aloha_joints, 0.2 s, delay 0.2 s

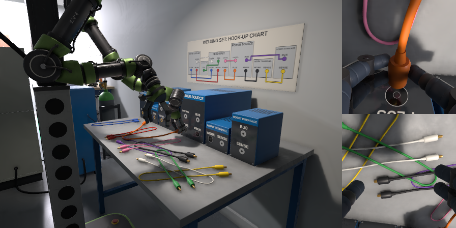R joints 3 -42 139 -37 -80 -107, 234 -290 1009, 6 2 -100, -30 95 0, 84, tips 0 -51 146, 12 50 147, -12 50 147. L joints -42 25 46 -39 -92 -35, 521 -49 856, 29 1 -96, -1 100 0, 18, tips 0 18 144, 12 -18 146, -12 -18 146. Torso joints 794. Base. Camera -185 -1000 1230, 55 80 -22, 82 -57 0
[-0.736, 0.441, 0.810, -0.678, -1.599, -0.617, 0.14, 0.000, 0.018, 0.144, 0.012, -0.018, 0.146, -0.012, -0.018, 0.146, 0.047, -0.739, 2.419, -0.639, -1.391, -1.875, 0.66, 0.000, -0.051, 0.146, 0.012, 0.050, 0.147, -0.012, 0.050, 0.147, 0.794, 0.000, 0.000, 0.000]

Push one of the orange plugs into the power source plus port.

[-0.736, 0.433, 0.826, -0.678, -1.606, -0.622, 0.03, 0.000, -0.006, 0.133, 0.012, 0.003, 0.138, -0.012, 0.003, 0.137, 0.047, -0.739, 2.418, -0.639, -1.391, -1.875, 0.67, 0.000, -0.051, 0.146, 0.012, 0.051, 0.147, -0.012, 0.051, 0.147, 0.794, 0.000, 0.000, 0.000]
